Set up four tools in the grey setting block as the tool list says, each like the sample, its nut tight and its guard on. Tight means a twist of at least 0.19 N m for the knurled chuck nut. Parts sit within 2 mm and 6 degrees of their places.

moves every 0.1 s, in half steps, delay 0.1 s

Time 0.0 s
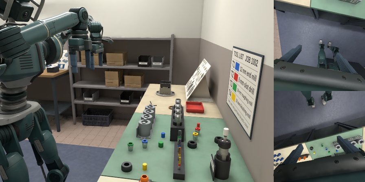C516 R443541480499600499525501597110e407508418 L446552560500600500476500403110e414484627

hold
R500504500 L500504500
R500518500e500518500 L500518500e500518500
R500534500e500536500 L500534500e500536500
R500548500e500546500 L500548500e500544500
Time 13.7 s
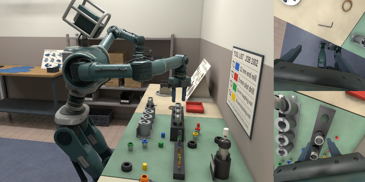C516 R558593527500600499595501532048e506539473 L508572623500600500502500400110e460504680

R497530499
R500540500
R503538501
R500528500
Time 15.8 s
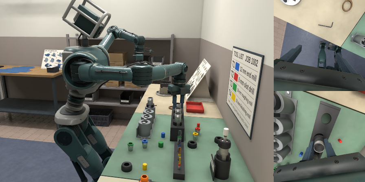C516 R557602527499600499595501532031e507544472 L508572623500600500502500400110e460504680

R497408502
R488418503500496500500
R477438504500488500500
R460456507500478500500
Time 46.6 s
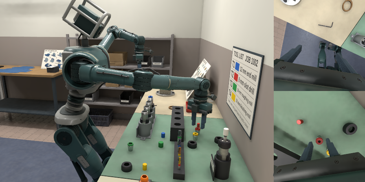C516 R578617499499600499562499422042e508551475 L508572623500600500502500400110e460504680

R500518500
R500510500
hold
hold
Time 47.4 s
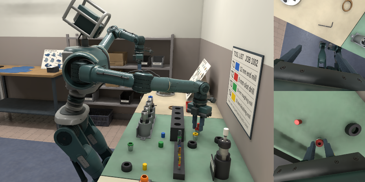C516 R577620499500600499562500422025e508553475 L508572623500600500502500400110e460504680

hold
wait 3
R498474501
R493448504
R481426511
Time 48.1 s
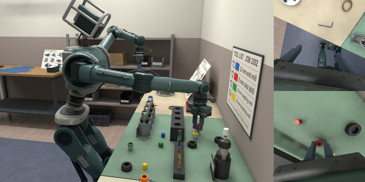C516 R577619499500600499562500422024e508552475 L508572623500600500502500400110e460504680

R467420519e484452470
R450422530
R434430537
R423440543
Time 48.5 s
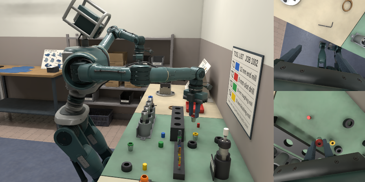C516 R571602503500600499562499422024e504543468 L508572623500600500502500400110e459505680

R417448549
R414458551
R412464552
R411468553
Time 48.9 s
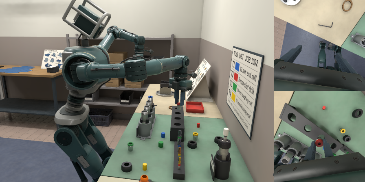C516 R554591514501600499562499422024e500537461 L508572623500600500502500400110e459505680

R410470556
R408476557
R409482554
R417492549e504482511
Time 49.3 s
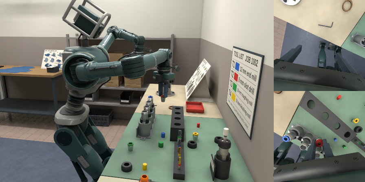C516 R534584525501600499562499422024e498533460 L508572623500600500502500400110e459505679

R431502544
R455516529
R477524516
R491518505
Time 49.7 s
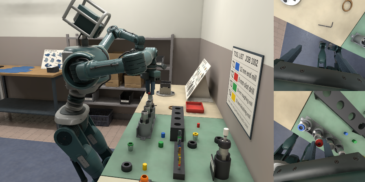C516 R520585534500600499562499422024e499531462 L508572623500600500502500400110e460504680

R498506501
hold
hold
R502508499
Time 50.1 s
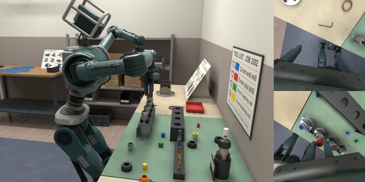C516 R518587535500600500562500422024e500532462 L508572623500600500502500400110e460504680

R502518499
R500526500
R500528500
R500524500
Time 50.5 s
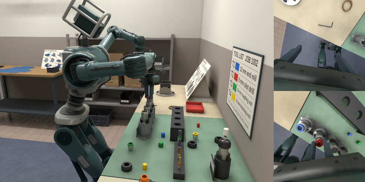C516 R519591535500600499562500422024e500534462 L508572623500600500502500400110e460504680

R500518500
R500510500
R500504500
R501502502
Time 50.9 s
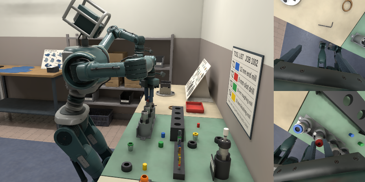C516 R519595535500600499562500422024e500536462 L508572623500600500502500400110e460504680

hold
hold
R500500500500500500514
R500500500500498500511
hold
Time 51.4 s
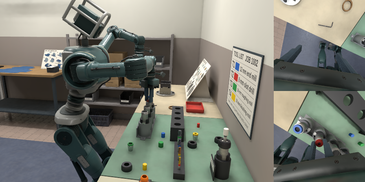C516 R519595535500600499562500422024e500536462 L508572623500600500502500400110e460504680

hold
hold
hold
R499484498
R498468492
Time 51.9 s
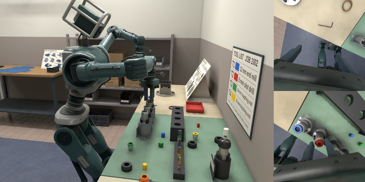C516 R519595535500600499563500422035e500536462 L508572623500600500502500400110e460504680

R492468470
R482478446
R475490422
R469498409500500500507e428508422
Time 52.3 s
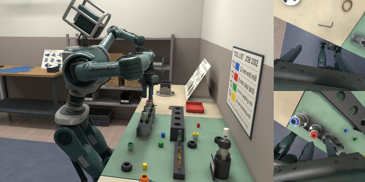C516 R516589527500600500563500422035e496534457 L508572623500600499502499400110e460504680

R469506405e417512423
R469510405e411518429
R468514403e404522436
R468516403
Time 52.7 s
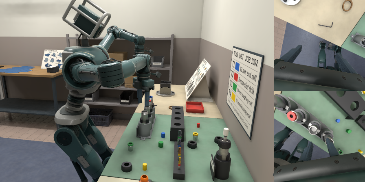C516 R509590506500600500563500422042e478537440 L508572623500600499502499400110e460505680

R467520406
R468522407
R471528408
R471534408
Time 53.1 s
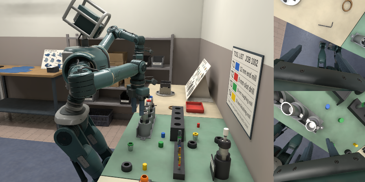C516 R502595485500600500563500422042e455543429 L508572623500600499502499400110e459505680

R472542414
R476548424
R480558440
R485566455
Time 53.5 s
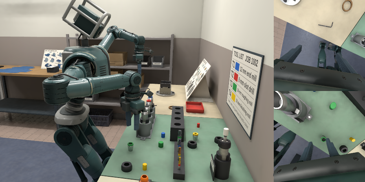C516 R496604467499600500563501422042e434548427 L508572623500600499502499400110e459505680

R492558475
R498544489
R501522497
hold
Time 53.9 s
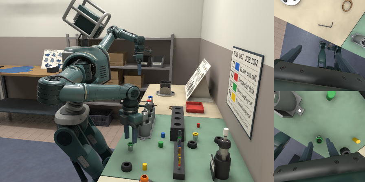C516 R494616462499600500563501422042e429548427 L508572623500600500502500400110e459505680

R500500500
R500500500
R500502500
R498510501
R498518501
R500520500
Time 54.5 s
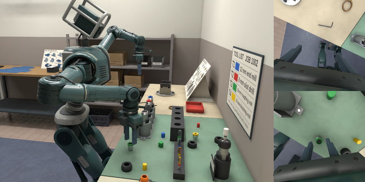C516 R494617462499600500563500422042e429548427 L508572623500600500502500400110e460505679

R500518500
R500510500
hold
hold
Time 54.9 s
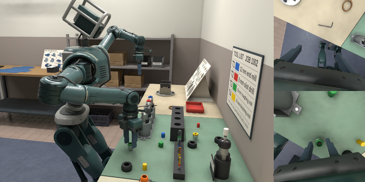C516 R494621462499600500563500422042e430548427 L508572623500600500502500400110e460505679

R501500502500500500460
R500500500500500500460
R500500500500500500460
hold
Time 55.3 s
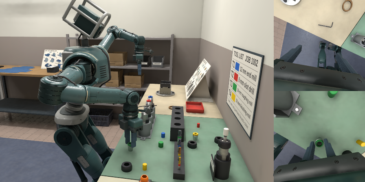C516 R494621462499600500563500422026e430548427 L508572623500600500502500400110e460505679

hold
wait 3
R500476500
R499450503
R502428511e495506503
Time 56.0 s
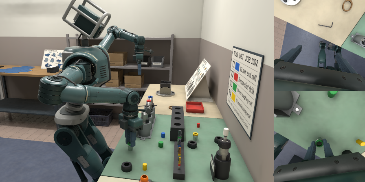C516 R494619462499600500563500422024e430548427 L508572623500600500502500400110e460505679

R507416519e511506498
R513416530
R516424542
R521432555
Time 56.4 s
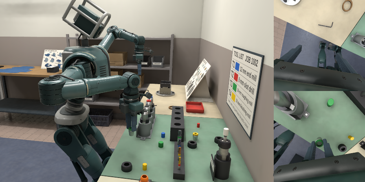C516 R495602467500600500563500422024e432548427 L508572623500600500502500400110e460505679

R524440567
R530452578
R533462587
R536470592e606464530
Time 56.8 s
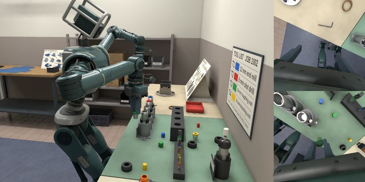C516 R501588481499600499563500422024e449544428 L508572623500600500502500400110e460505679

R536476595e605462540
R537482597e601464549
R536490595e593468554
R533500583
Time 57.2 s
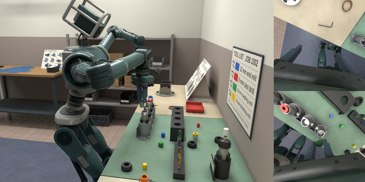C516 R509583501499600499563500422024e472536437 L508572623500600500502500400110e460504679

R527510570
R517522544
R507526519
R503516505
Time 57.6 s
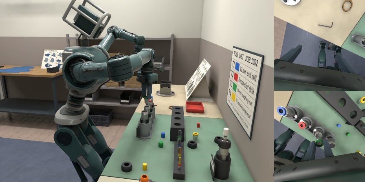C516 R515585516499600499563500422024e486533447 L508572623500600500502500400110e459505679

R501506502
hold
hold
R499508498
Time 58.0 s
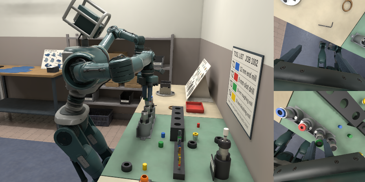C516 R515587517500600500563500422024e487534448 L508572623500600500502500400110e459505679

R498518497
R499526498
R500530500
R500526500
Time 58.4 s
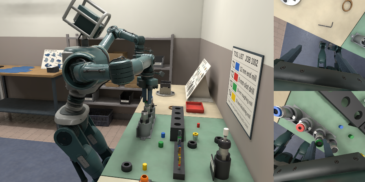C516 R515591517500600499563500422024e487536447 L508572623500600500502500400110e459505680

R500518500
R500510500
R500506500
hold
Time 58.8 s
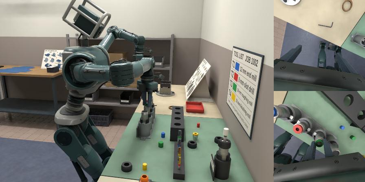C516 R515595517500600500563500422024e487538447 L508572623500600500502500400110e459505680

hold
R500502500500502500515
R500502500500502500511
R500502500500500500500
hold
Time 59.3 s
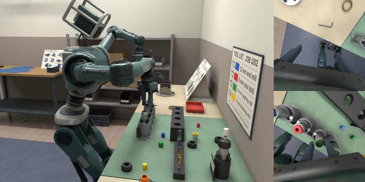C516 R515595517500600500562500422035e487538447 L508572623500600500502500400110e459505680

hold
hold
R502482499
R507464496
R521466488
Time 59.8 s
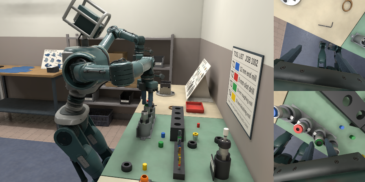C516 R515593517500600499562500422035e487538447 L508572623500600500502500400110e459505680

R538478478500500500507
R559494467
R578510459
R584522453e508508505
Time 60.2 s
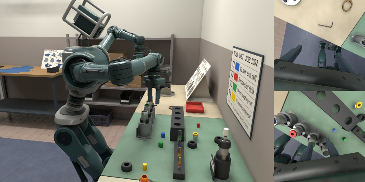C516 R523589512500600500562500422042e487537447 L508572623500600500502500400110e459505680

R585528452e509504507
R585530454
R585530454
R586530453
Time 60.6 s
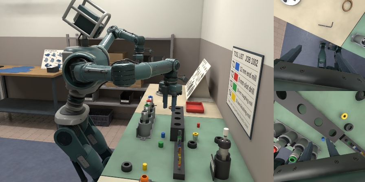C516 R544595500499600500562500422042e489538448 L508572623500600500502500400110e460505680

R585532454
R583536455
R578542456
R568552462
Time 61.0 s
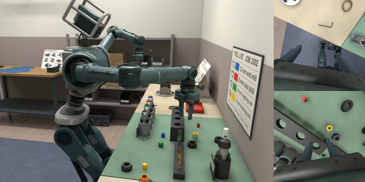C516 R561603490499600500562501422042e495542454 L508572623500600500502500400110e460504680

R554560473
R533556485
R515542494
R503524498
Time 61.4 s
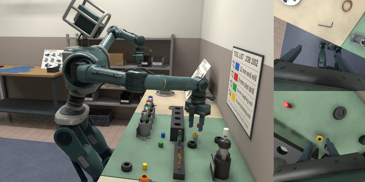C516 R571614485499600499562500422042e500548461 L508572623500600500502500400110e460504680

hold
hold
hold
R501510502
R501520502
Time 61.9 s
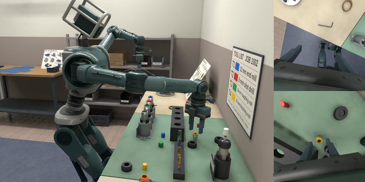C516 R571616485499600499562500422042e501549462 L508572623500600500502500400110e460504680

R501522502
R501518502
hold
hold
